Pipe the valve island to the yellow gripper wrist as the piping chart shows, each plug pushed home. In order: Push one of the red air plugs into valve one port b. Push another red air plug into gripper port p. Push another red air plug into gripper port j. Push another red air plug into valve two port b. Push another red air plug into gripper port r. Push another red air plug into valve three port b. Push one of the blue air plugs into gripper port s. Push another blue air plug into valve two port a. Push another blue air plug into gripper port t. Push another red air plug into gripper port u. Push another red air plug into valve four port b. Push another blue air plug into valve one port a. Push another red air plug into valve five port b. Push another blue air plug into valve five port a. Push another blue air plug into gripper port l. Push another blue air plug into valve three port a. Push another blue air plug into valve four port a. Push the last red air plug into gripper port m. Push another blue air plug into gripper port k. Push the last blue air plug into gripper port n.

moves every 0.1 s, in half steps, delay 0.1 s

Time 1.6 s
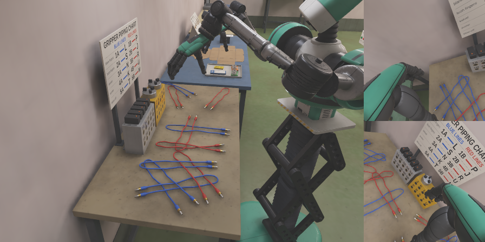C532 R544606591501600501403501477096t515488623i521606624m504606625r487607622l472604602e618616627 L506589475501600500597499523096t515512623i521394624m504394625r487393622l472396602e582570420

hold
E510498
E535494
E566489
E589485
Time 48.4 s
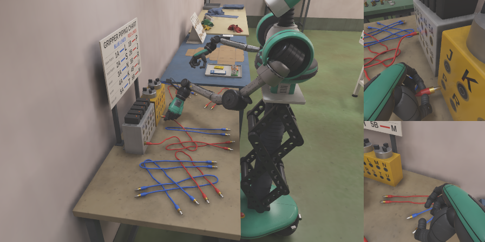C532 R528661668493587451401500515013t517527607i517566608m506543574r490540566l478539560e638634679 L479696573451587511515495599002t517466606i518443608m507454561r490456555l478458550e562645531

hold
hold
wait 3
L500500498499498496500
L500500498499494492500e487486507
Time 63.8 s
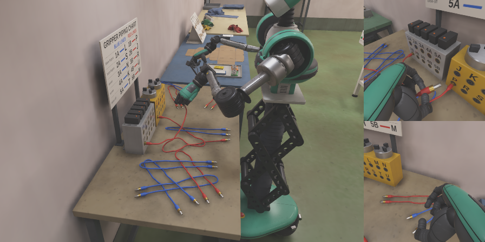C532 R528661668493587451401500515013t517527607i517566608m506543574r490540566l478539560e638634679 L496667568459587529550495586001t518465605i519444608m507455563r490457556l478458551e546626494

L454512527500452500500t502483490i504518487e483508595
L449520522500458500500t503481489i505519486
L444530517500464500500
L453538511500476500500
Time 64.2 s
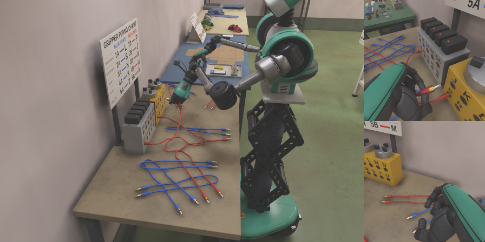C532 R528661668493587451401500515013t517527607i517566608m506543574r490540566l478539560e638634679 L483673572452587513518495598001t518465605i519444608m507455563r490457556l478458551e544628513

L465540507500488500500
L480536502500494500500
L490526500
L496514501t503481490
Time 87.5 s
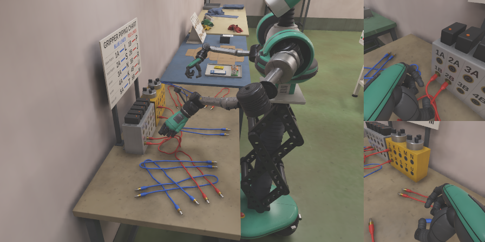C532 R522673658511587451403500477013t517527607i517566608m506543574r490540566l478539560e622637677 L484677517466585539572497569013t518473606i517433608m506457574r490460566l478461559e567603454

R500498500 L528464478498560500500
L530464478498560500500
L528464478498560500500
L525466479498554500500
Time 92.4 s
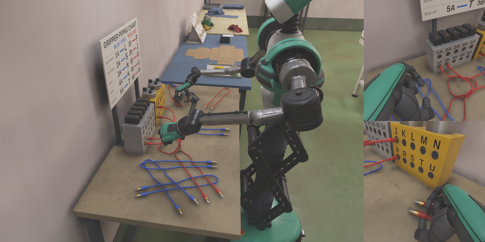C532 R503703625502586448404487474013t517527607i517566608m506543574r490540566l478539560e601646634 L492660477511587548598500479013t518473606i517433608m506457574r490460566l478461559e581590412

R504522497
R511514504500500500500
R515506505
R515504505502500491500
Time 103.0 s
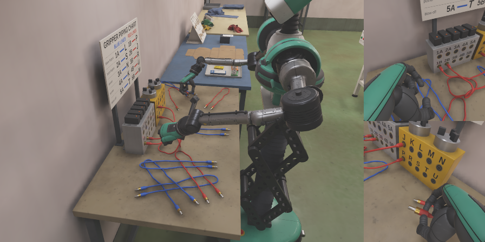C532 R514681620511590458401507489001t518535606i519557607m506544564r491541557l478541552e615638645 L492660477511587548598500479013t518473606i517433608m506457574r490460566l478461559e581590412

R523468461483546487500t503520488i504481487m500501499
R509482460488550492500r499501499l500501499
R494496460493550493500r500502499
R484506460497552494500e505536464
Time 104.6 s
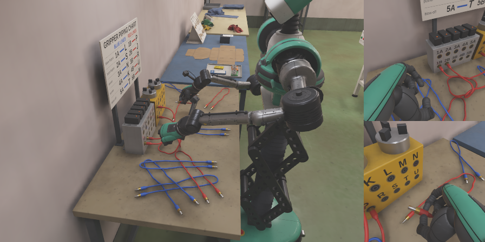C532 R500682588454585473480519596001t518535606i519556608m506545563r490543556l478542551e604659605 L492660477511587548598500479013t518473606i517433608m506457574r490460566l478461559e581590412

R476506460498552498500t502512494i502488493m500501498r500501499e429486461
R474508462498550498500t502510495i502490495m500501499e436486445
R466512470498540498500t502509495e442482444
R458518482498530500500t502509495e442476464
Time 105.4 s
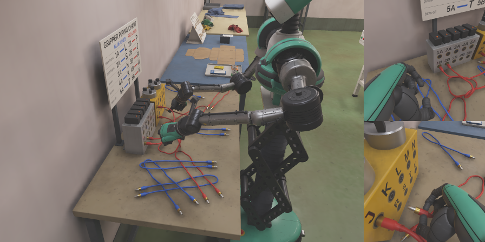C532 R482692581447585493522521595001t518534606i519556608m506545562r490544555l478542550e580650594 L492660477511587548598500479013t518473606i517433608m506457574r490460566l478461559e581590412

R483532505t502520489i504481488
R492522502t502522487i505480486
R496508501
Rt502518490i504483489m500501499r499501500
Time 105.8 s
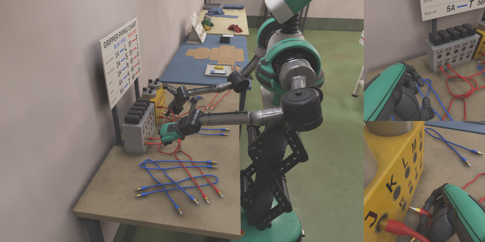C532 R481696582447585493522521595001t518535606i518557608m506545563r490543556l478542551e578649593 L492660477511587548598500479013t518473606i517433608m506457574r490460566l478461559e581590412

Rt501513493i503486492r499501499l500501499
Rt501510495i502489494
hold
Rl501499501
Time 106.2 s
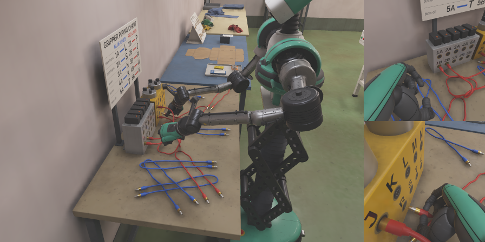C532 R480696582447585493522521595002t518534606i518557608m506546562r489544555l478543550e578649593 L492660477511587548598500479013t518473606i517433608m506457574r490460566l478461559e581590412

hold
hold
hold
R498500502496498499500m500499501r500500501
R499500504493496497500
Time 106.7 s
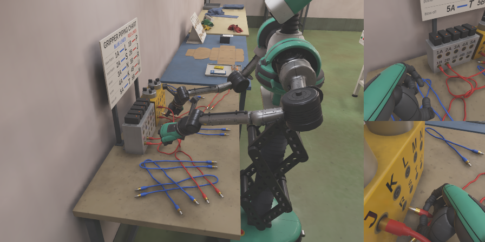C532 R480696582448585492521522595002t518534606i518557608m506545562r489544555l478542550e578649594 L492660477511587548598500479013t518473606i517433608m506457574r490460566l478461559e581590412

R497498505493496495500
R497498505493496495500
R498498502495496497500
hold
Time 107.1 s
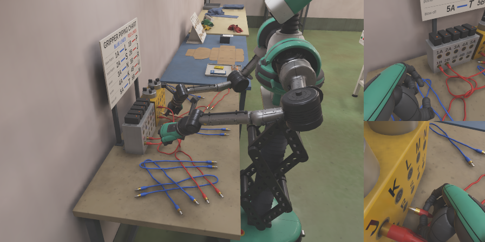C532 R480696582451586486519526595001t518534606i519557608m506545563r490544556l478542551e578649595 L492660477511587548598500479013t518473606i517433608m506457574r490460566l478461559e581590412

hold
hold
R500500500496500501500
R500500500494500501500
R500502502490500502500
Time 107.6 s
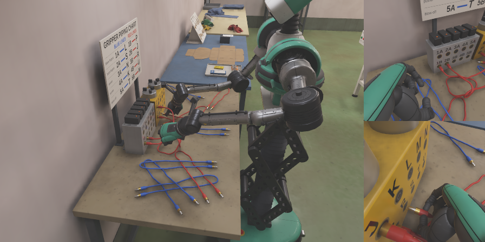C532 R480696582450585484519528594001t518534606i519557608m506545563r490544556l478542551e578649595 L492660477511587548598500479013t518473606i517433608m506457574r490460566l478461559e581590412

R500502500489500504500
R500500500491498504500
R500500500492498502500
hold
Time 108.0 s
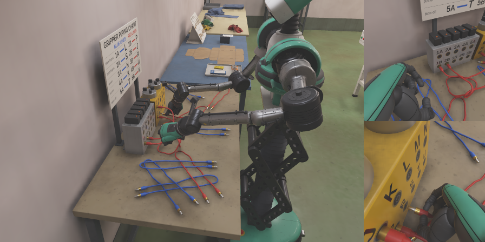C532 R480696582449583478517535592001t518534606i519557608m506545563r490544556l478542551e580650596 L492660477511587548598500479013t518473606i517433608m506457574r490460566l478461559e581590412

hold
hold
R500498502498500500500
R500496502498498500500
R500496502496498501500e500500512
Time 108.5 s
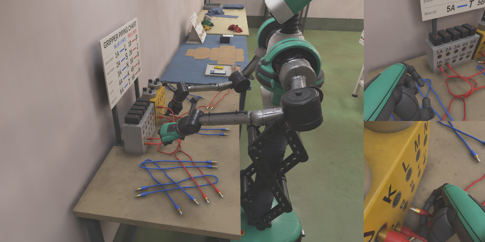C532 R480696582449583476517536592001t518534606i519557608m506545563r490544556l478542551e580650597 L492660477511587548598500479013t518473606i517433608m506457574r490460566l478461559e581590412

R500496502496498501500e499498516
Re498498513
hold
hold
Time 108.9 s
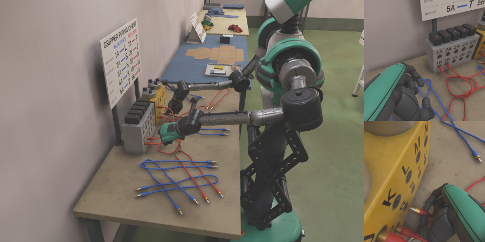C532 R480696582449582474516538591001t518534606i519557608m506545563r490544556l478542551e580650599 L492660477511587548598500479013t518473606i517433608m506457574r490460566l478461559e581590412

hold
R500500498496498501500
R498502498492498502500
R494502501490500502500
R490500502
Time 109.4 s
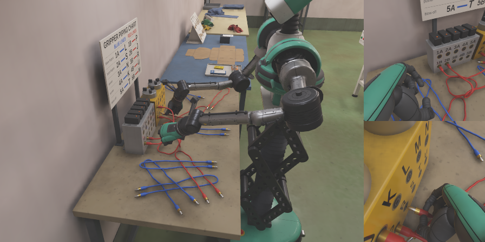C532 R480696582449581471515541590001t518534606i519557608m506545563r490544556l478542551e581650599 L492660477511587548598500479013t518473606i517433608m506457574r490460566l478461559e581590412

R486498503500504500500
R486496501506508501500
R488494500508510500500
R490492502506508501500t503513493i503487492
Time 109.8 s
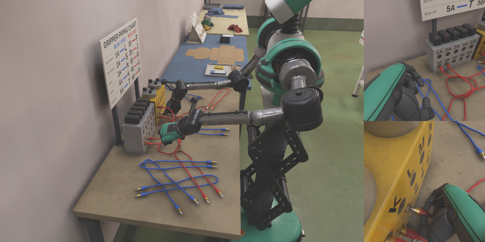C532 R477696583447581475519540590001t517534606i518557608m506545563r490544556l478542551e578649597 L492660477511587548598500479013t518473606i517433608m506457574r490460566l478461559e581590412

R492492502504504501500t503515492i503485491
Rt504517490i504483489
Rt504519489i504482488
Rt504521487i505480486
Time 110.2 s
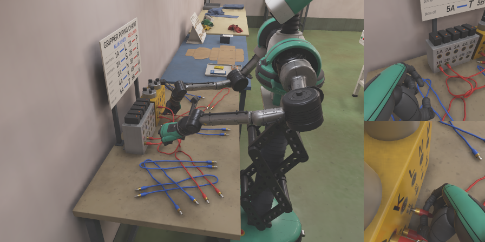C532 R477695583447582477521538590001t517535606i518557608m506545563r490544556l478542551e577648597 L492660477511587548598500479013t518473606i517433608m506457574r490460566l478461559e581590412

Rt504522486i505479485
hold
R490496502500502500500
R482496503500504500500
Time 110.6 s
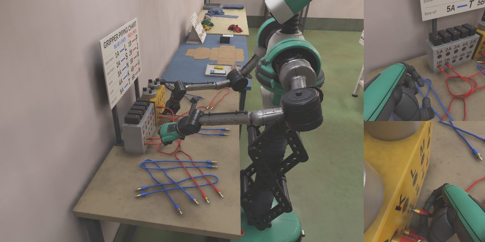C532 R476695583447582478521538590001t517535606i518557608m506545563r490544556l478542551e576648596 L492660477511587548598500479013t518473606i517433608m506457574r490460566l478461559e581590412

R476496505500504502500
R466496504500506502500e471476497
R467494506e470474502
R471494506e479480506
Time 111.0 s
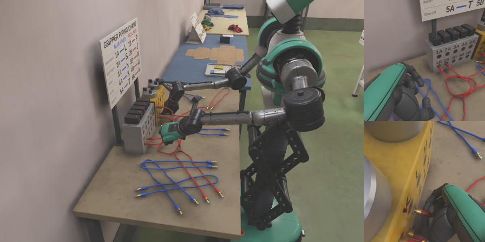C532 R473695583446582480524538589000t514535606i518557609m506545563r490544556l478542551e573645596 L493660477510587548598500479013t518473606i517433608m506457574r490460566l478461559e581590412

R484498503e493492507
R496498501500496502500
R502498500500494502500
R504498499500494500500
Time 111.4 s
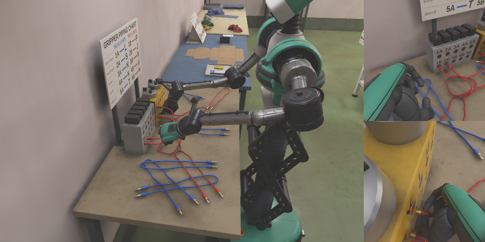C532 R474695583446581479522538590001t515535606i518557609m506545563r490544556l478542551e574645598 L492660477511587548598500479013t518473606i517433608m506457574r490460566l478461559e581590412

R504498499
hold
Rt504520488i504480486
Rt504521487i505479485
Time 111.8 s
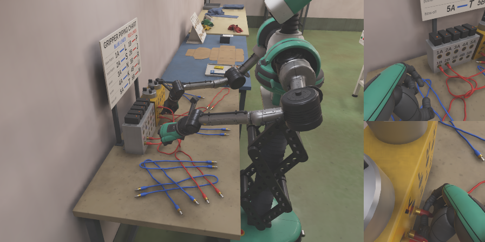C532 R474695583447582478521538590001t516535606i519557609m506545563r490544556l478542551e574646598 L492660477511587548598500479013t518473606i517433608m506457574r490460566l478461559e581590412

hold
Rt502511495i502489494
Rt501500500i500499500
Rt500499500i500501500
Rt500498500i499502500
Rt500498500i500502499
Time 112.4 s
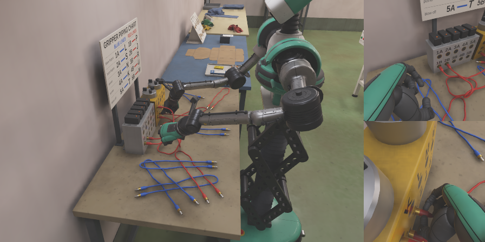C532 R474695583446582478521538590004t516533607i518559610m506545563r490544556l478542551e574646598 L492660477511587548598500479013t518473606i517433608m506457574r490460566l478461559e581590412

Rt500496501i500502499
Rt500494501i499506499m500499505r500500503l500499501
Rt501497500i499505499m500499506r500498506l501498505
Rt501500499i499503499m500500507r501496505l500498504
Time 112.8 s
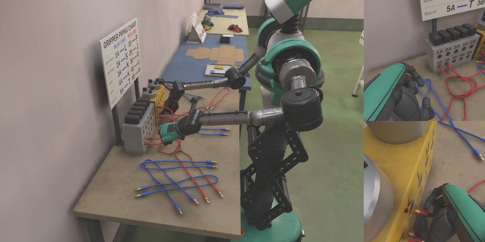C532 R474695583446582478521538590011t516528607i518564608m506544567r490543559l478541552e574646598 L492660477511587548598500479013t518473606i517433608m506457574r490460566l478461559e581590412

Rm500500506r500498505l501498504
Ri500499500m500500505r500500502l500499504
R502498500r500500502
R506496499500498502500m500500502r500500502l500501503
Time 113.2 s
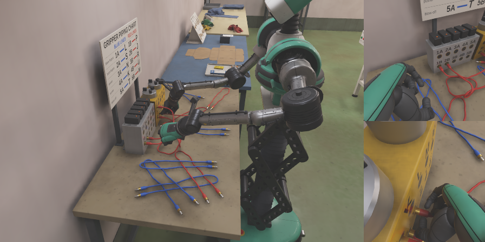C532 R474695583446582478521538590010t517530606i518564608m507544573r490541563l478539558e574646598 L492660477511587548598500479013t518473606i517433608m506457574r490460566l478461559e581590412

R512492498500494502500r500500502l501500502
R522480498501488504500r500500502
R536468495501484506500t501499500i500501500
R548462495503476506500t501497500i500502500
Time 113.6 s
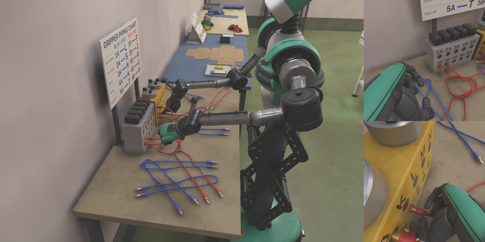C532 R479691582446580474513538592009t517530606i518564608m507544574r490540566l479539560e580649602 L492660477511587548598500479013t518473606i517433608m506457574r490460566l478461559e581590412

R555460498505468505500t500498500e547512562
R554466504508462500500e542502571
R545478514514456497500e536496569
R537490521519452494500
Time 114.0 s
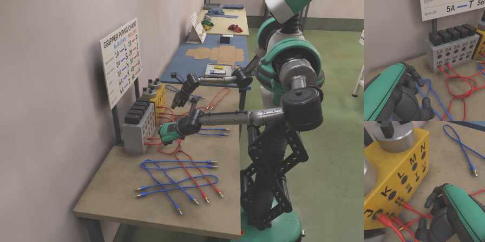C532 R490684583453581466488532594012t517528606i518566608m507544574r490540566l479539560e589651616 L492660477511587548598500479013t518473606i517433608m506457574r490460566l478461559e581590412

R534498526523450494500
R532498528526450495500
R530498531526452497500
R532498528526452497500
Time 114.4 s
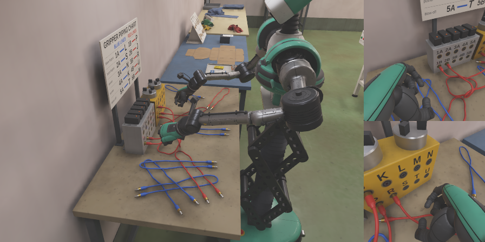C532 R498684588468589468455516588012t517528606i518566608m507544574r490540566l479539560e595647629 L492660477511587548598500479013t518473606i517433608m506457574r490460566l478461559e581590412

R532500527524454499500e530468561
R527508523521460502500
R520520521517468505500
R513536514511480504500
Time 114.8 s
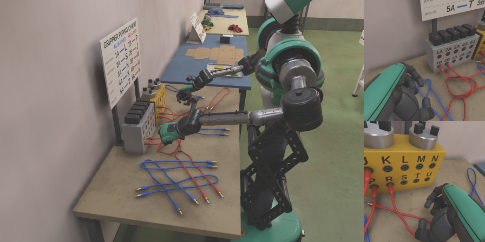C532 R504686594476594474431502572012t517528606i518566608m507544574r490540566l479539560e602642639 L492660477511587548598500479013t518473606i517433608m506457574r490460566l478461559e581590412

R505550507504490501500
R502548502
R500536500
R500520500
